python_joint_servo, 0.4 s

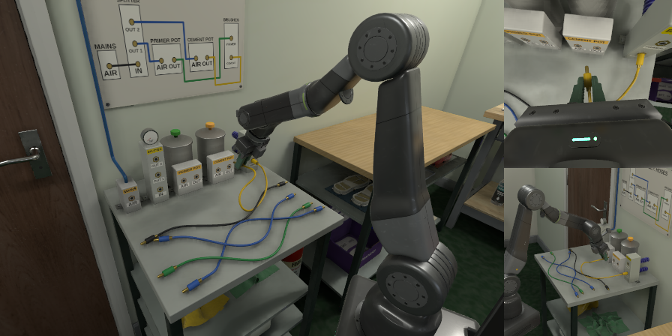R joints 17 29 87 3 38 -4, 587 -218 947, 44 -10 -89, -24 -97 -1, 13. Torso joints 367. Camera 178 518 1398, 39 -78 -48, -88 -46 4
arm.servo_j([0.289, 0.500, 1.513, 0.044, 0.657, -0.078])
arm.gripper.move(0.013)
torso.move(0.367)

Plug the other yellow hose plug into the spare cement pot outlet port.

arm.servo_j([0.271, 0.609, 1.542, -0.164, 0.512, 0.289])
arm.gripper.move(0.000)
